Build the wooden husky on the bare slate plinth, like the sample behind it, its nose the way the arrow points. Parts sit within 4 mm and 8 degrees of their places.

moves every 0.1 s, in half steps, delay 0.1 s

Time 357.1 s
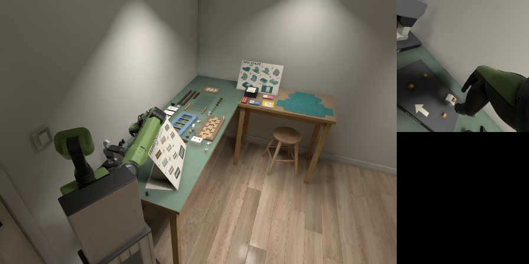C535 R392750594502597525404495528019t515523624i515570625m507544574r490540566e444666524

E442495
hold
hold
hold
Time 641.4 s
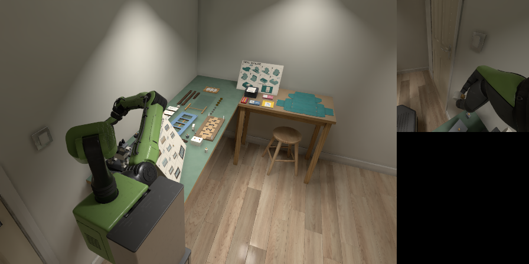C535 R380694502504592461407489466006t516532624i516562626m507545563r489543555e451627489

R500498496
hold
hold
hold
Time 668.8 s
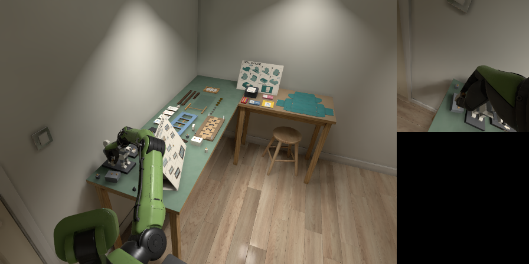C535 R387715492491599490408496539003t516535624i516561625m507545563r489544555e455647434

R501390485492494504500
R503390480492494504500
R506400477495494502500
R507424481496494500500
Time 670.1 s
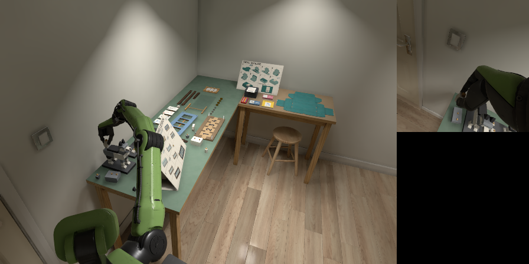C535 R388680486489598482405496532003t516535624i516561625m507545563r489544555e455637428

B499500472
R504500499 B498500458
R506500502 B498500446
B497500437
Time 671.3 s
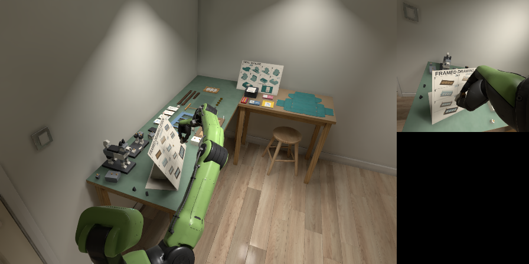C535 R486680495481598490434495575003t516535624i516561625m507545563r489544555e513637413

B498500456
R496500501500500498500 B498500469
R494500502 B499500482
B500500494
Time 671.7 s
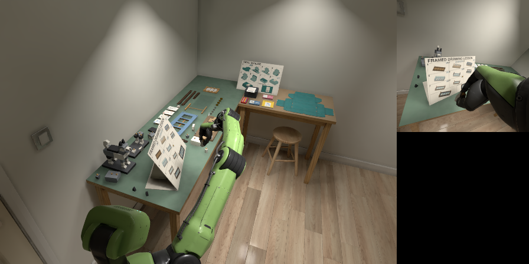C535 R509680489480598492444495583003t516535624i516561625m507545563r489544555e528637403

R494500500 B506500501
B514500506
B523500509
B531500512
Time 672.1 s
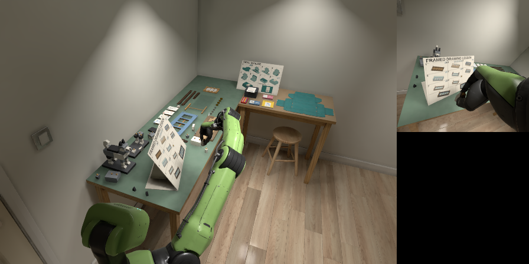C535 R507680492480598492444495583003t516535624i516561625m507545563r489544555e527637405

B539501515
B546501516
B552501516
B557501517
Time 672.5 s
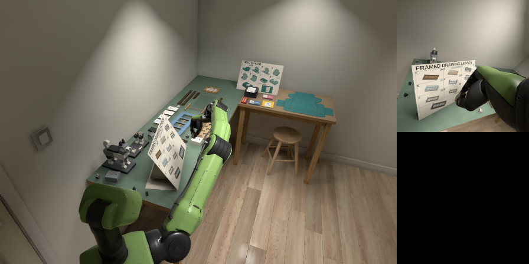C535 R493680510481598491441495581003t516535624i516561625m507545563r489544555e517637422

B563502519
B567502519
B570502518
B571502518
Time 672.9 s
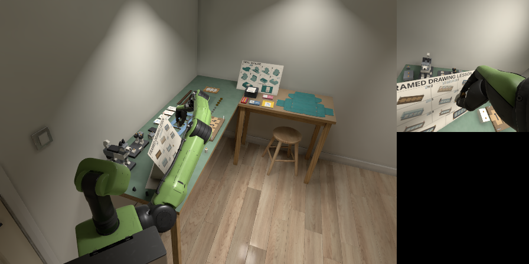C535 R471680536481598490437496577003t516535624i516561625m507545563r489544555e500637448

B572502518
B573502518
B572502517
B569502516
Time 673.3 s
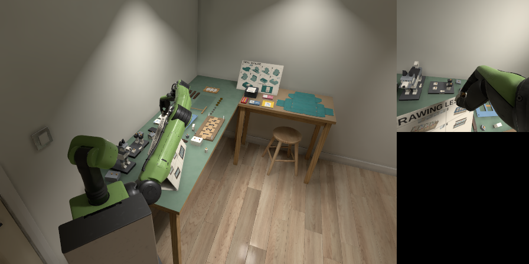C535 R445680564482598489432496574003t516535624i516561625m507545563r489544555e479637478

B566501515
B562501514
R502498498 B557501514
B551501513
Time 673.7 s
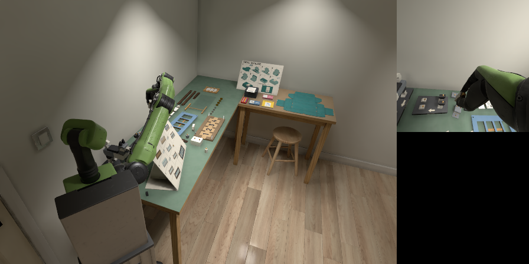C535 R421680588482598488429496570003t516535624i516561625m507545563r489544555e458637504

B545501511
B537501509
B529501507
B522500504
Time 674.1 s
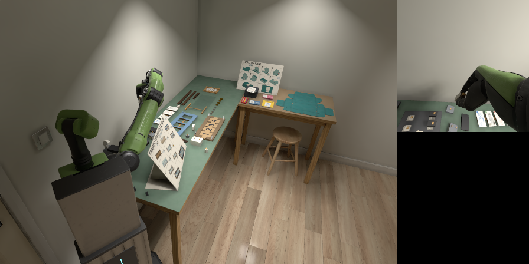C535 R403680604483598488427496568003t516535624i516561625m507545563r489544555e443637522

B514500502
hold
hold
hold
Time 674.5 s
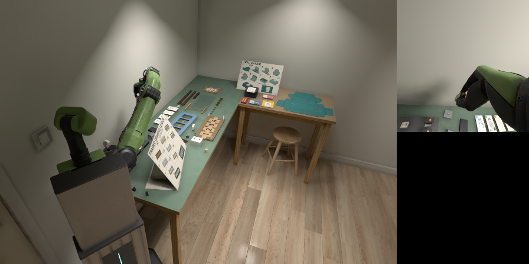C535 R399680608483598487426496568003t516535624i516561625m507545563r489544555e438637528

hold
hold
hold
hold
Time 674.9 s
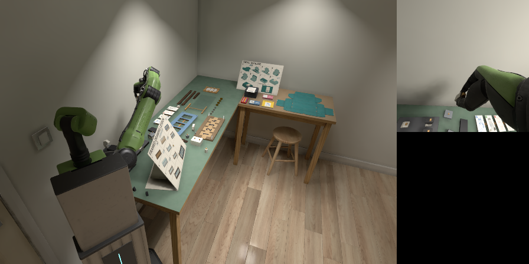C535 R399680607483598488426496567003t516535624i516561625m507545563r489544555e438637527

R500502498
R496524494500496500500
R489552491500490498500
R485578483502484498500
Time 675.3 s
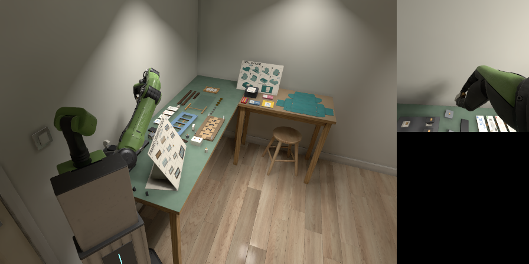C535 R399683606483598487425496566003t516535624i516561625m507545563r489544555e439638528

R483594475502482498500
R480598467502480498500
R478596461502480498500
R475592453502480500500
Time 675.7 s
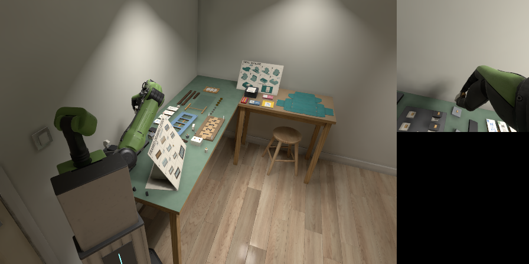C535 R395703601487598487417496555003t516535624i516561625m507545563r489544555e442641528

R477588447502482502500
R477584441504480502500
R477582437504480502500
R474578433504482502500
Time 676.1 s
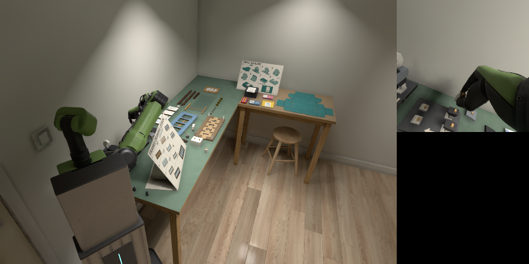C535 R390722589488598487410495542003t516535624i516561625m507545563r489544555e447645529

R474578431506484500500
R476580433508486498500
R481580439510492495500
R488562459510498495500
